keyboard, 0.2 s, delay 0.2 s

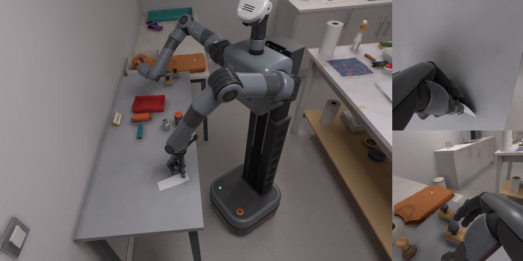R -308 850 1453, -29 71 64, 91 0 42, 59, tips 17 9 124, 27 84 125, 6 85 124, -13 40 67. L -121 961 697, 30 84 -45, 78 -49 -40, 0, tips 13 -44 124, 24 -52 125, 6 -45 64, -14 -43 56. Base. Camera 1873, -4 69 72, 100 6 0

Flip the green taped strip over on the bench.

-
